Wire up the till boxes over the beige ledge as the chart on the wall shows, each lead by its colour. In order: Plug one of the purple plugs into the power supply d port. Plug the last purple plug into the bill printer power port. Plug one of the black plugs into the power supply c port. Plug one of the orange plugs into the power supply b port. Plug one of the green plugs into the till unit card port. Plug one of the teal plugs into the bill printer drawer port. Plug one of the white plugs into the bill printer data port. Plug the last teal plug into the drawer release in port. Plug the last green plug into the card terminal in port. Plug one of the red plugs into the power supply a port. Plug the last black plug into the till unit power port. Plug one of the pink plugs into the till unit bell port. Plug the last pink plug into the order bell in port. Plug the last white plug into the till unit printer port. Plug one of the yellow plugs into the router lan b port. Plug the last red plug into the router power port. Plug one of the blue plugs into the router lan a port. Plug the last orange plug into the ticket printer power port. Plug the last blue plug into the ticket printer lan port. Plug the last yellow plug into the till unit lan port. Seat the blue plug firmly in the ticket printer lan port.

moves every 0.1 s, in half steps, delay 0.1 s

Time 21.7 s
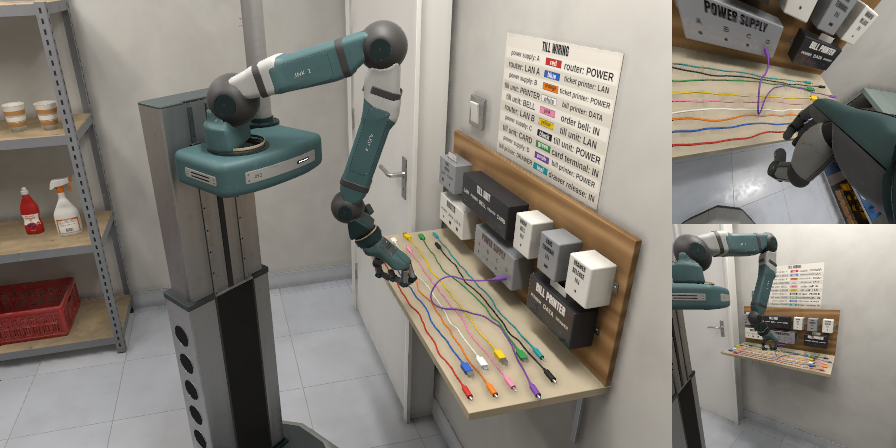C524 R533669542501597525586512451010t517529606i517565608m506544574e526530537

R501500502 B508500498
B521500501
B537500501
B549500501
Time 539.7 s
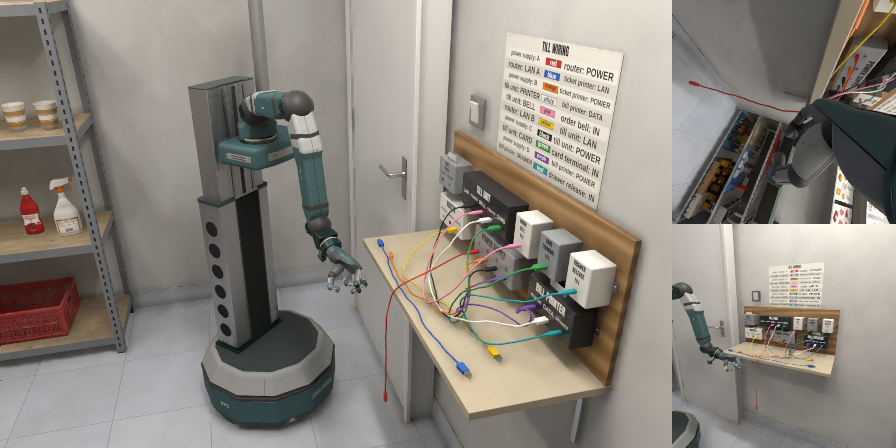C524 R502703585481556420597500477017t517524606i517570607m506543574e471584654

R500544500e500544500
R500542500e500544500
R500544500e500544500
R500542500e500542500
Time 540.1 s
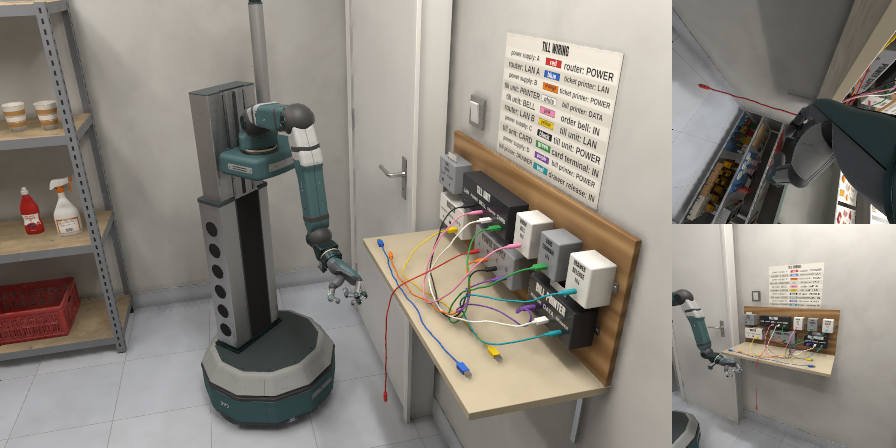C524 R502714585481556420597500477017t517524606i517570607m506543574e471596654

R500540500e500540500
R500542500e500542500
R500544500e500544500
R500544500e500544500
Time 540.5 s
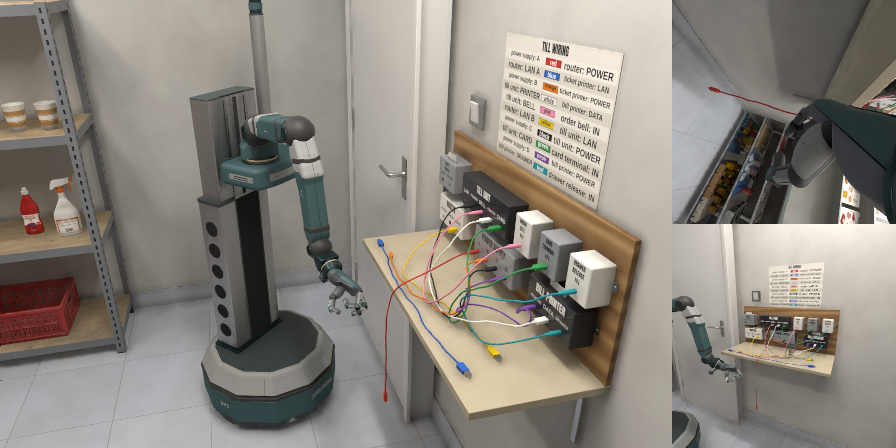C524 R502722585481556420597500477017t517524606i517570607m506543574e471603654

R500540500e500540500
R500540500e500540500
R500540500e500542500
R500544500e500544500
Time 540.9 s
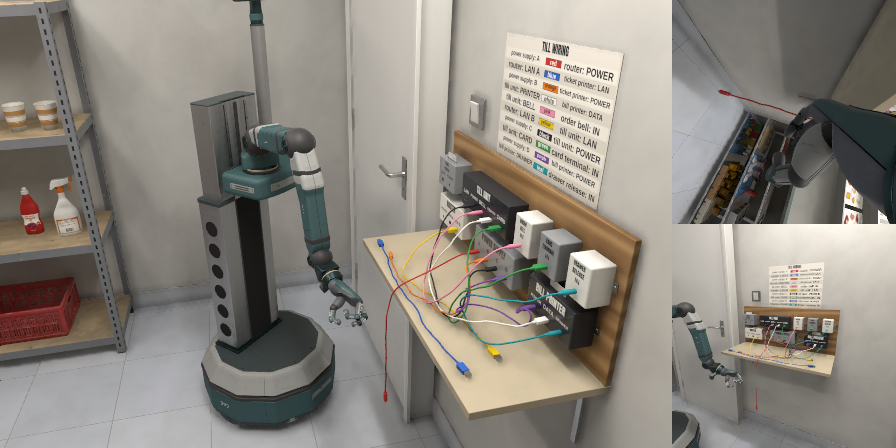C524 R502731585481556420597500477017t517524606i517570607m506543574e471612654

R500540500e500542500
R500540500e500542500
R500542500e500544500
R500546500e500546500
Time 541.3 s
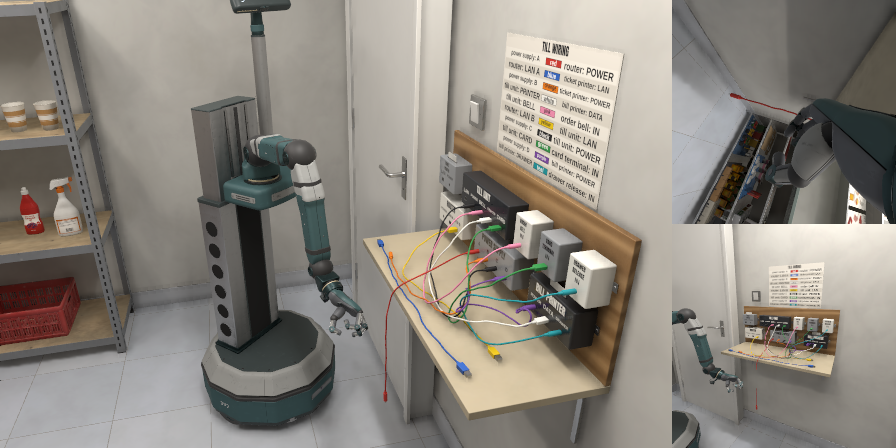C524 R502740585481556420597500477017t517524606i517570607m506543574e471621654

R500546500e500546500
R500542500e500544500
R500538500e500540500
R500534500e500534500
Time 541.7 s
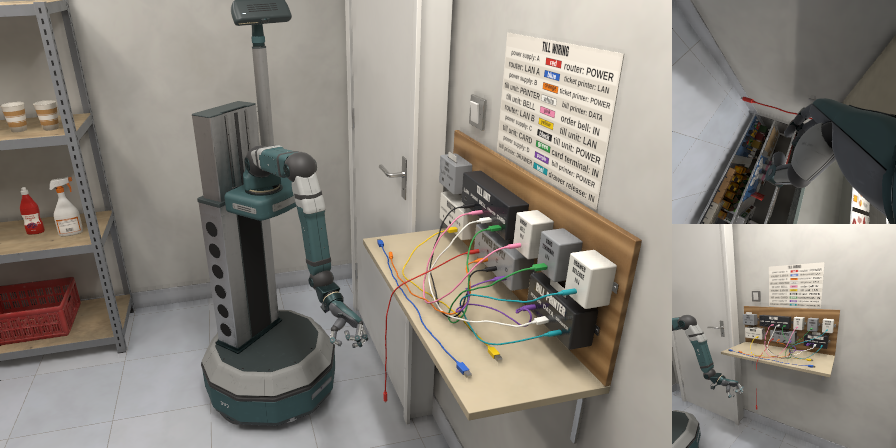C524 R502749585481556420597500477017t517524606i517570607m506543574e471631654

R498528501e498530501
R498522501e498524501
R500516500
hold
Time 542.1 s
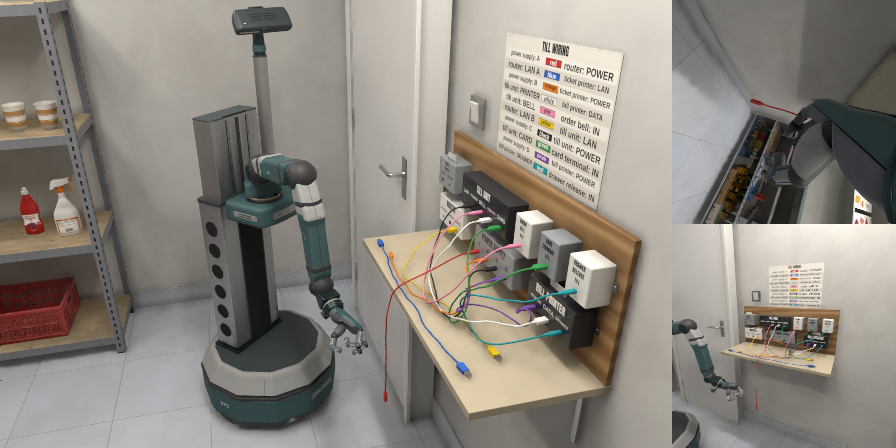C524 R502755585481556420597500477017t517524606i517570607m506543574e471637654

hold
hold
hold
R525518498498496501500t500501500i499499500
R553534496494490501500t500505499i500496499m500500498
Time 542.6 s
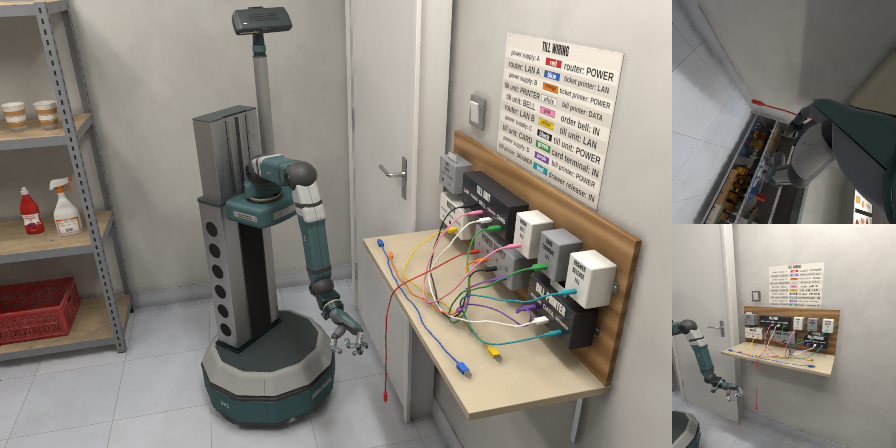C524 R502755585481556420597500477017t517524606i517570607m506543574e471638654

R575548495494486501500t500502500i500498500m500500499
R585552495494486501500t501505499i501496499m500500498
R589556493493486499500t500498501i500501501m500500501
R587560488493486499500
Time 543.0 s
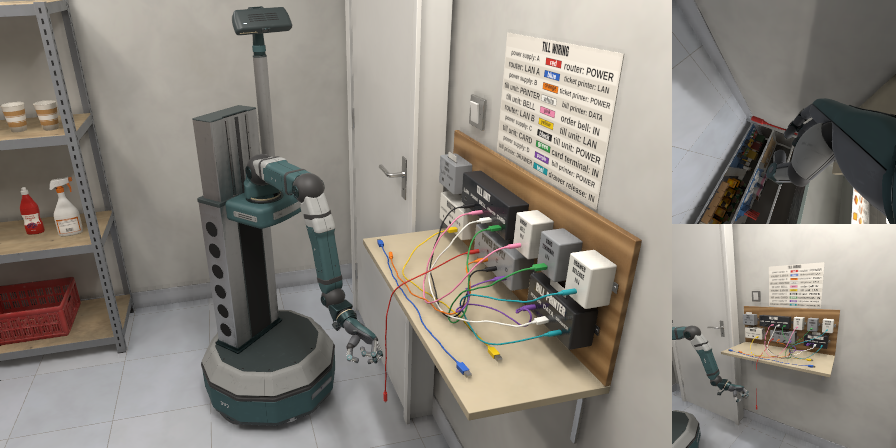C524 R517765584488553416599500485013t517528606i517567607m506543573e477651656

R564562472494492501500
R537558455
R516544453499502498500
R504528459499504498500
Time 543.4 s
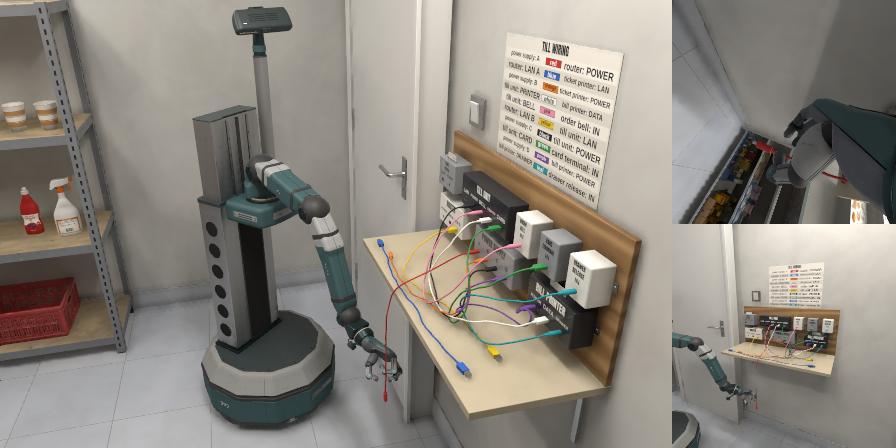C524 R530777577492549413600500491015t517526607i517568608m506543574e480671659

R499516468
R497510477500502500500
R500504489
R501500497
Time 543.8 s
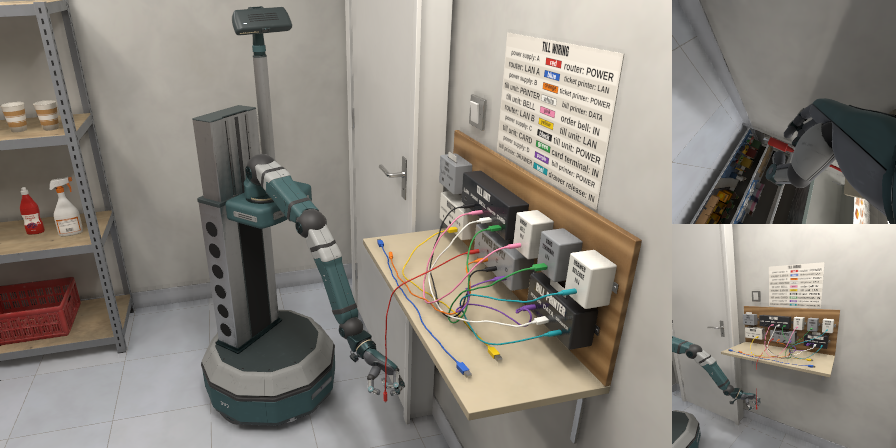C524 R530782570490549413599499488015t517525607i517568608m506543574e477682660

hold
hold
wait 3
R502502499
hold
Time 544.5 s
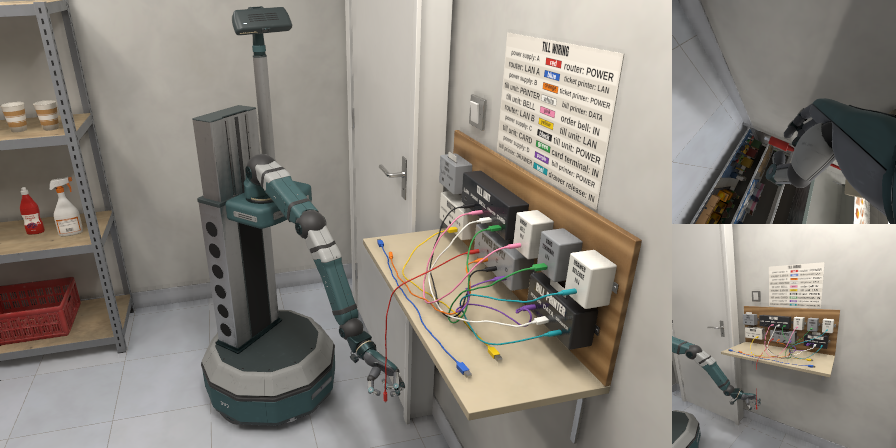C524 R530782569490549413599499488015t517525607i517568608m506543574e477682660

hold
hold
R498500496
R499498492
hold
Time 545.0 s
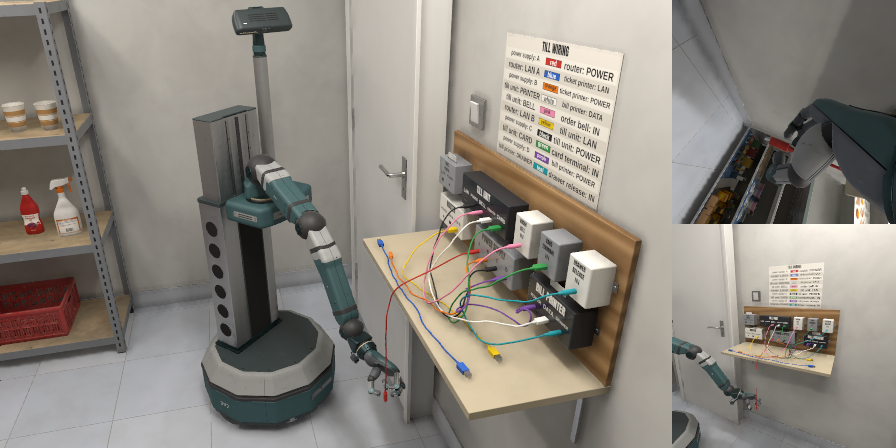C524 R530782569490549413599499488015t517525607i517568608m506543574e476683660

R499498498500500500500
R500500500
hold
Rt501505500i501495500
hold
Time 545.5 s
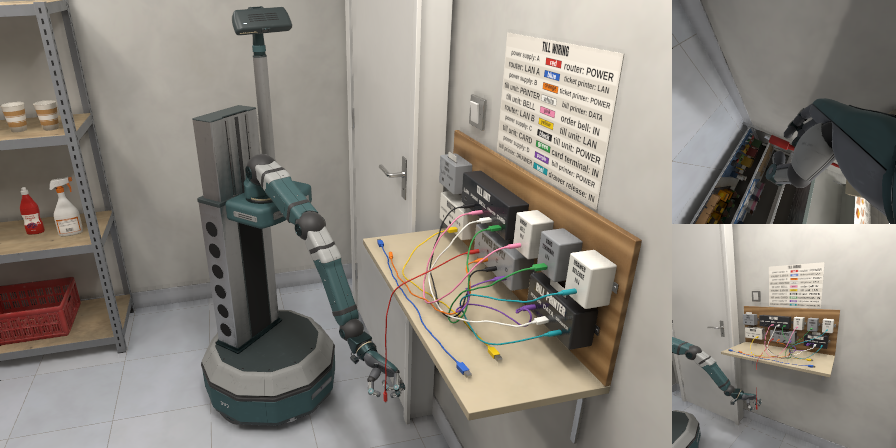C524 R530782568490549413599499488015t517526607i517568608m506543574e476683660

Ri500495500
Ri500495500
Rt500501499i500495500
Rt500502500i501495500
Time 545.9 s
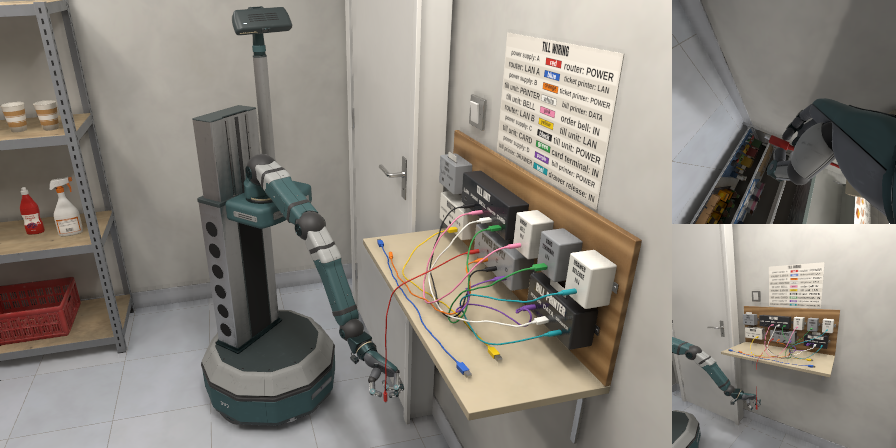C524 R530782568490549413599499488007t518531607i518562608m506543574e476683660

Rt500503500i501495500
Rt500504500i501495500
Rt500504500i500495500
Rt500501499i500498499
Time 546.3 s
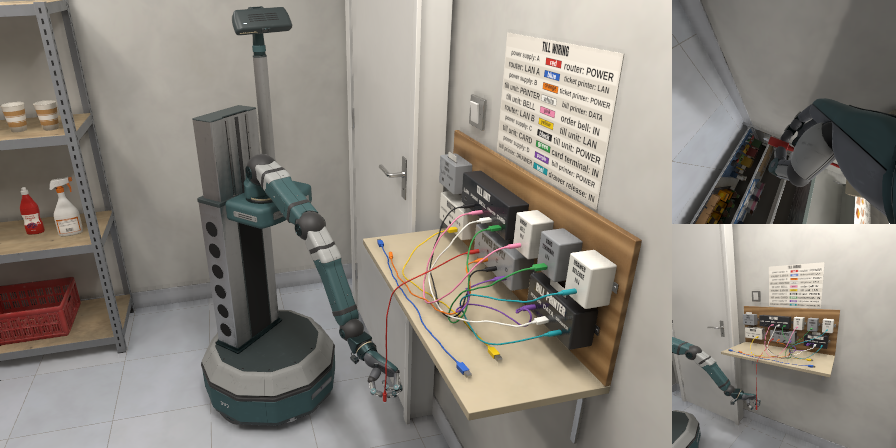C524 R530782568490549413599499488002t518533607i519557608m506543574e476683660

Rt501504497i501496496m500500498
Rt501507495i502493494m500500497
Rt501508496m500500497
Rt501508496i501492496m500500497
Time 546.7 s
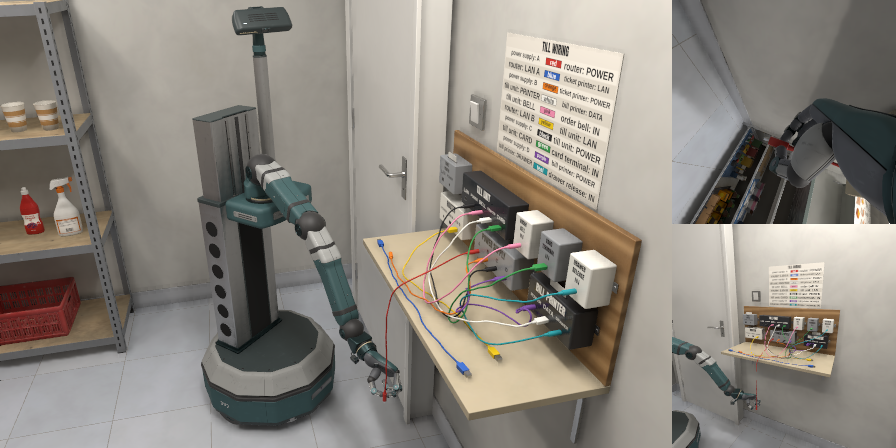C524 R530782568490549413599499488000t518534606i519556607m506543572e476683660

Rm500500497
Rm500500497
Rm500500497
hold
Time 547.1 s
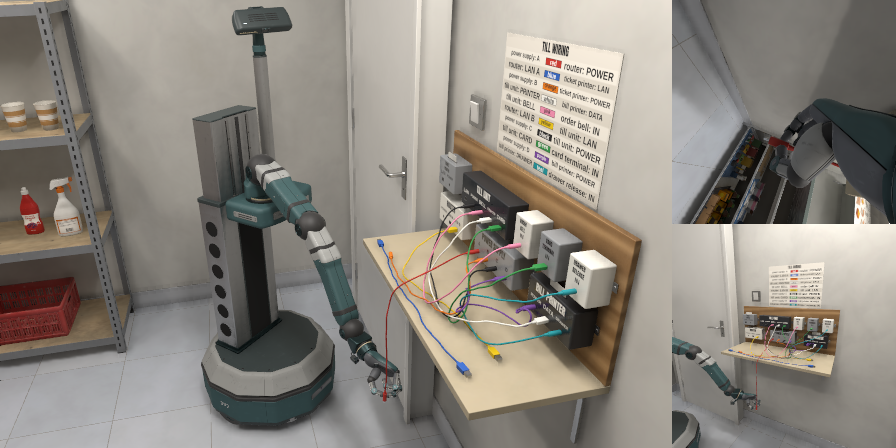C524 R530782568490549413599499488000t518535606i519556607m506543568e476683660

Rm500500497
hold
Rm500500497
hold
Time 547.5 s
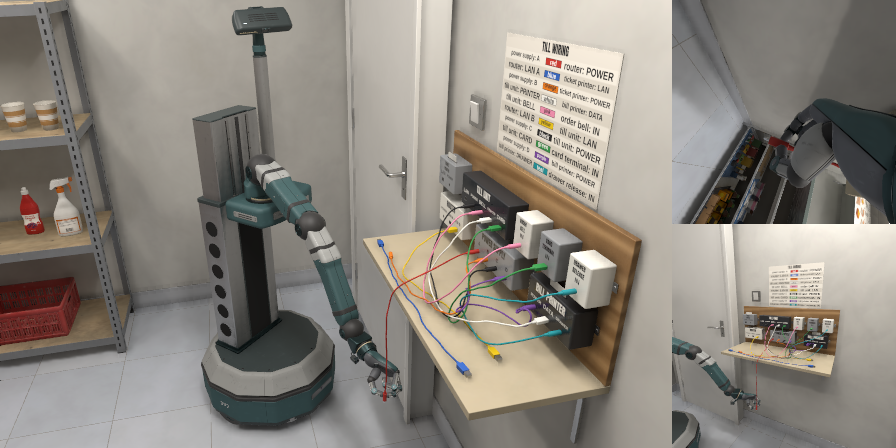C524 R530782568490549413599499488000t518535606i519556607m506543565e476683660

hold
R485490506506506493500t501512494i502488493m500501499
R468480512510510489500t502514493i503486492
R452470519514514483500t502515492i503485491m500501500
R443462525519518478500
